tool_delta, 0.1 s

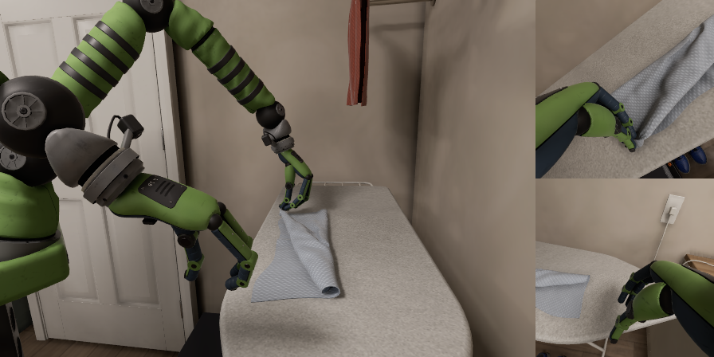R -80 208 386, 15 93 34, 95 -4 -31, 45, tips 14 11 146, 23 71 144, 6 71 144. L 43 286 892, -27 96 6, -94 -28 22, 0, tips 15 -29 147, 23 -43 144, 6 -43 143. Camera 1195, -1 23 97, 100 4 0

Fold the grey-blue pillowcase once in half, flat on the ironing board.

R451484470501500500499t500499500i500500500m500500500 L499488508500500500500t501491500i498504498m500503499
